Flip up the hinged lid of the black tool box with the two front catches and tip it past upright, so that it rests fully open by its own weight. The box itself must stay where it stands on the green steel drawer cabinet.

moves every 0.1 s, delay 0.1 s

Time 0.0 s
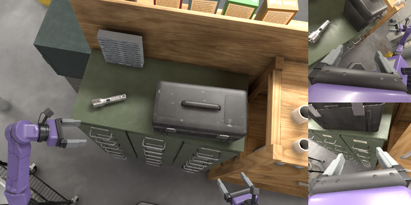C569 R581776267477560577597505525094e625795167 L432745309582556513539463415094e377764235

hold
R500497500 L500497500
R500491500e500491500 L500491500e500491500
R500482500e500482500 L500482500e500482500
R500473500e500473500 L500473500e501473500
R500467499e500469502 L500467499e502468501
R500466499e500468502 L500465499e502468501
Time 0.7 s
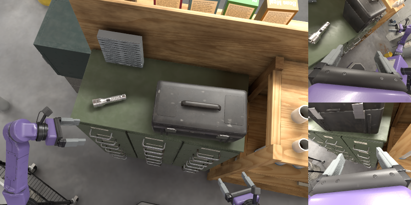C569 R581772267477560577597505525094e625791167 L432741309582556513539463415094e378760235

R500467500e500469502 L500467500e501468501
R500468500e500469501 L500468500e500469500
R500468500e500468500 L500469500e500469500
R500471500e500470499 L500471500e499470499
R500478500e500474497 L500477500e497475499
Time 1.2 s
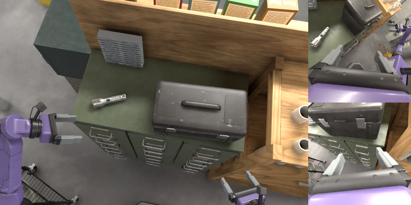C569 R581759267477560577597505525094e626779168 L432728309582556513539463415094e378748236

R500487500
hold
hold
hold
hold
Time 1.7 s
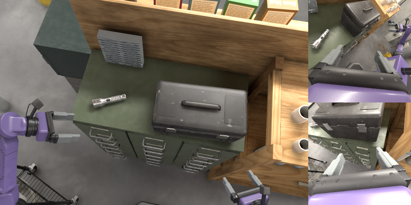C569 R581754267477560577597505525094e625773167 L432723309582556513538463415094e377742235

hold
R497500502501499496500 L508502495503498500500
R494501505502498492500 L518506492506496501500
R490502509503497487500 L530510487510493501500
R486503511504496483500 L539514485512491502500e481525487
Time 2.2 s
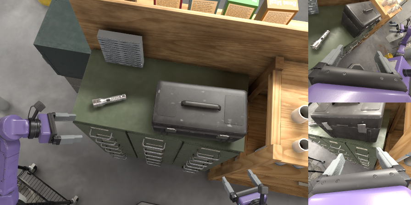C569 R581754268479560577597501526094e626772167 L435724308581556516541466415094e376743234

R482505515505495479500 L548517484514490502500e483527490
R480506517506495477500 L555520484515488502500e486526493
R477506519506494475500 L559523486514488502500
R476506520506494475500 L561525488513487501500
R474505520506493474500 L561527491512488501500
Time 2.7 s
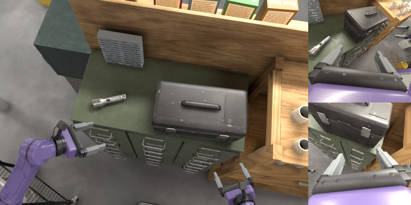C569 R574756274491559580591472531094e626766174 L453731302575554537554482417094e370752230

R473505521507493474460 L561529493511488501460
R473505521507493474460 L561531496509490501460
R473505522507492475460 L561533498508491501460
R473506522507492475471 L560535500507492501460
R473506522507492475500 L559537502506493501460
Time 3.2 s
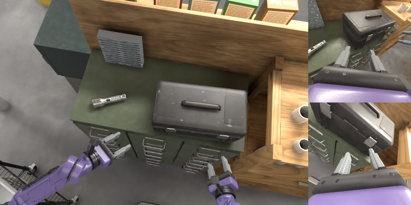C569 R564758282503554584573441535041e624757185 L476742300568549555566493425040e371750232

R473506521508492475500 L558540502505494500486
R472505521508492475500 L557542503505496500500
R473505521508492475500 L555544503504498499500
R474505520508492475500 L554546503504500498500
R475506520509493475500e484485528 L552548502504503498500
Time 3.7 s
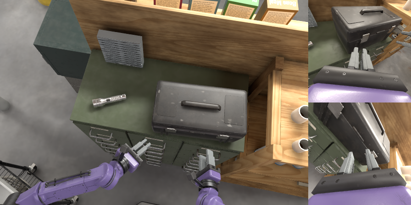C569 R554760291510544589546418535036e619749196 L498757300564545562570498429012e382740240

R476507519509493475500 L550550501505505497500
R478507517509493477500 L547549499505507497500
R481506516508493479500 L541546498505508496500
R484505513508494482500 L532538498504508496500
R488504510507495485500 L523528498503507497500
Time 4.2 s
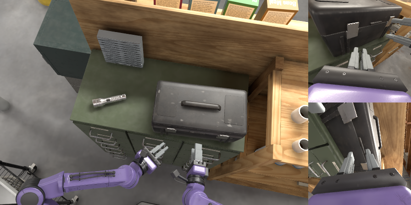C569 R546762298513530594515405528036e613743206 L516775300570539560565500424012e395738252

R492503506505497490500 L513517499502504498500
L507509499
hold
R499500499500500499500
hold
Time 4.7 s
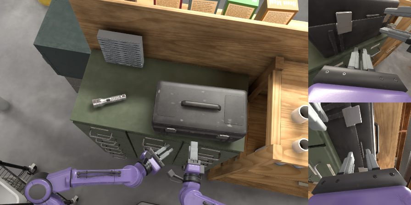C569 R543763300513524596504403524036e610741209 L520780299573536557562500421012e398743258

hold
R501501512507500499500 L515510511
R502502524514500498500 L529520521
R502504532519500498500 L540527529
R503505535519500498500 L542527531
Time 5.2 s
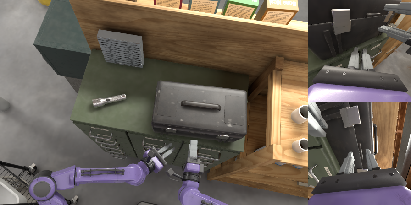C569 R543763303514517598502401516036e610742210 L525783302573536558562500421012e402744260

R502504529515500498500 L532521527
R501502521 L520513521
R499500513505499499500 L509505514
R499499508 L503501509
hold
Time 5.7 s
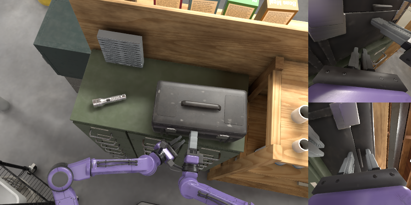C569 R544765313514501599500400501036e607744217 L535790311573536557562500421012e414749267

hold
hold
R501500501500501500464
hold
hold
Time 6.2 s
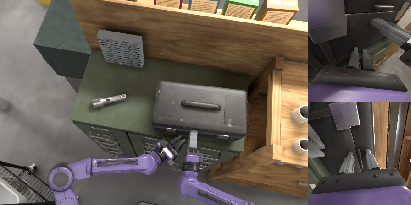C569 R544765314514500599500400500036e607744217 L535790312573536558562500421012e415749268

R500500501500500500500
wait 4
L500501501
R500498499 L501501502
R500497498499499500500 L502502504
R500495498498499500500 L503503504
